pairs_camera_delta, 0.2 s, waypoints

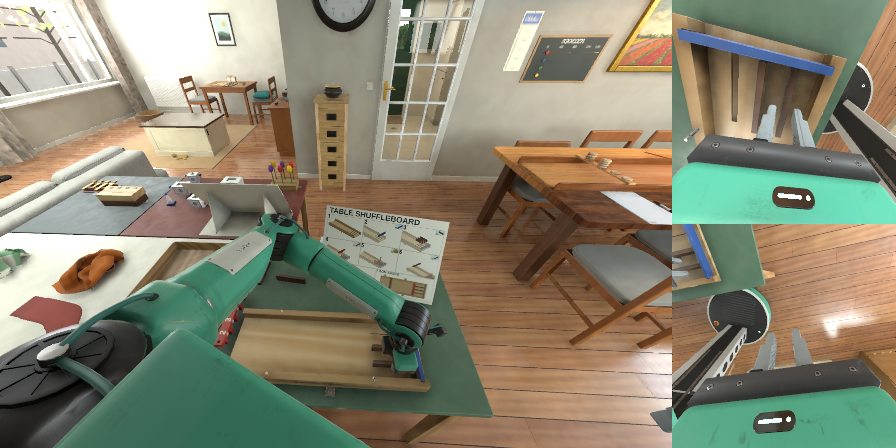R 464 266 301, 0 76 65, 100 3 -3, 24. L 161 373 615, 0 76 64, -1 64 -76, 24. Base. Head 26 40. Camera 740, 0 -76 -65

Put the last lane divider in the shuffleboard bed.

R: position x=+0 y=+0 z=+0 rotation rx=+0.0 ry=+0.0 rz=+0.0 | L: position x=-27 y=-31 z=-12 rotation rx=+0.0 ry=-8.0 rz=-6.2 grip=+8 | base forward=+0 left=+0 turn_left=+0.0 | head pan=-0.1 tilt=+0.0
